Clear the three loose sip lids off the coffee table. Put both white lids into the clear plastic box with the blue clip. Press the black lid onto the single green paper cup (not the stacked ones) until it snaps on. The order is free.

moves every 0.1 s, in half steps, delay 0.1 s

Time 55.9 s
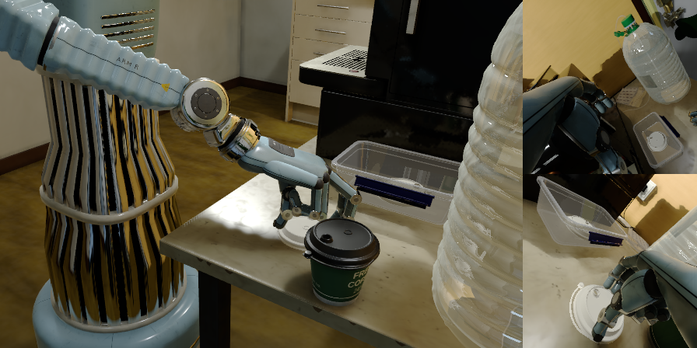C525 R520599412501600500600499504068t517547628i525632628m507632627r491562565l479561557e416519401 L521493473500600500415500552108t516477626i525345627m506345627r489344622l472344603e528473552

R427502478500488502500
R425502479500488502500
R425502479502488502500e503422493
R425500479502488502500e504430497
R426500481500486502500
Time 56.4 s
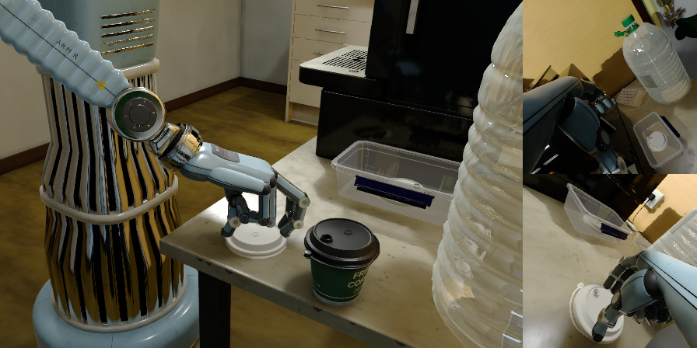C525 R501599406501600500599499516068t516547628i525632628m507632627r491562565l479561557e410502397 L521493473500600500415500552108t516477626i525345627m506345627r489344622l472344603e528473552

R425500479500486502500
R434502481500488502500
R447502485500492502500
R462502490500494502500
R474502492500494502500
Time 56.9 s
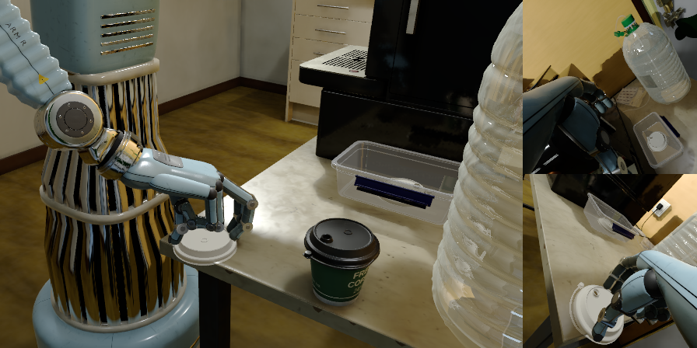C525 R483599402501600500596499526068t516547628i525631628m507632627r491562565l479561557e406493397 L521493473500600500415500552108t516477626i525345627m506345627r489344622l472344603e528473552

R485502495
hold
hold
hold
R500486500i500499500m500499500e488494500
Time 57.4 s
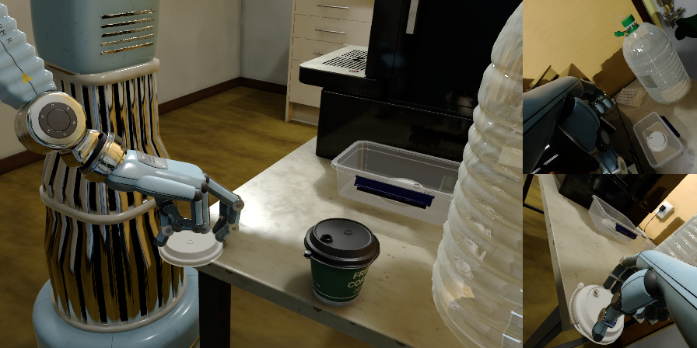C525 R479599401501600500596499529068t516547628i525631628m507632627r491562565l479561557e405492397 L521493473500600500415500552108t516477626i525345627m506345627r489344622l472344603e528473553

R500472500t500501500i500500501m500500501e482484501
R500464500t500497500i500503500m500503500r500500501e480480501
R500466502t500490499i500508500m500508500r500500503l500500502
R500480500
Rm500505500r499501504
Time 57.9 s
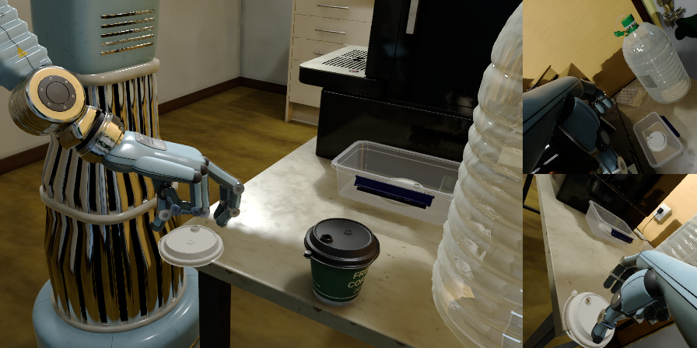C525 R479592401500600500596500529077t517543628i525636628m507636627r491562567l479561558e401488398 L521493473500600500415500552108t516477626i525345627m506345627r489344622l472344603e528473552

Rr500500503l501500502
Rr500500503l501500502
R500496498500506502500t500506501i500495500m500494500r500501502l502499504
R499480484499530516500t500512501i500489500m500488500
R497462472499556531500i500489500m500488500
